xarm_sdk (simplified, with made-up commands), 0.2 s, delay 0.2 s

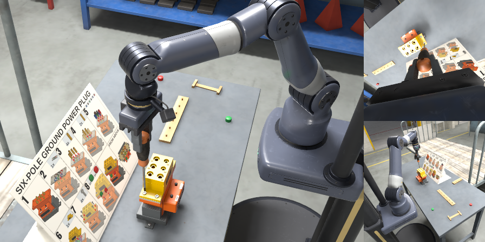R 446 396 1137, -1 0 -100, 21 98 0, 31. Base. Camera 187 1100 1893, 17 -72 -68, -96 -27 4
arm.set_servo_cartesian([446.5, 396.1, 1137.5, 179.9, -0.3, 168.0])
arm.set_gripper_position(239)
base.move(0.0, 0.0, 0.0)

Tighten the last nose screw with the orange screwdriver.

arm.set_servo_cartesian([447.9, 397.6, 1135.5, 179.8, -0.3, 191.3])
arm.set_gripper_position(164)
base.move(-0.1, 0.0, 0.0)
